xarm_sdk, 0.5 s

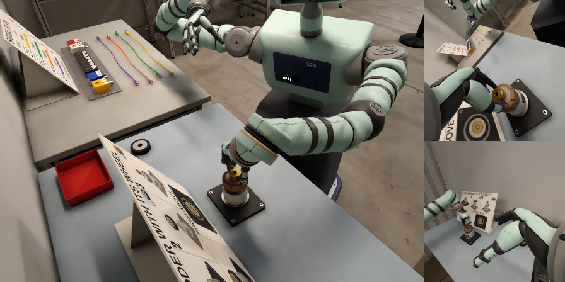R 392 -186 270, 24 74 -62, 97 -22 10, 81, tips 13 -10 103, 18 89 104, 3 90 105. L 629 36 104, 0 -1 -100, 40 92 -1, 22, tips 13 -15 105, 12 -64 106, 6 -37 62. Base. Camera 1042 286 619, -61 -45 -65, -55 83 -6
right.set_servo_cartesian([391.8, -185.7, 270.0, 170.9, -50.8, 84.1])
right.set_gripper_position(850)
right.move_thumb(12.6, -10.3, 103.3)
right.move_index(17.8, 89.0, 104.3)
right.move_middle(3.4, 89.6, 105.3)
left.set_servo_cartesian([628.7, 36.2, 104.0, -179.6, -0.1, 156.4])
left.set_gripper_position(234)
left.move_thumb(13.1, -15.4, 104.5)
left.move_index(12.4, -63.7, 105.8)
left.move_middle(5.7, -36.8, 62.2)
base.move(0.0, 0.0, 0.0)

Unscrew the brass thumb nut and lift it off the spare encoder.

right.set_servo_cartesian([392.1, -186.6, 269.8, 170.8, -50.8, 84.2])
left.set_servo_cartesian([628.9, 35.6, 104.0, -179.8, -0.2, 156.5])
left.set_gripper_position(0)
left.move_thumb(13.5, -25.7, 103.1)
left.move_index(13.6, -49.2, 103.2)
left.move_middle(5.7, -36.7, 61.6)
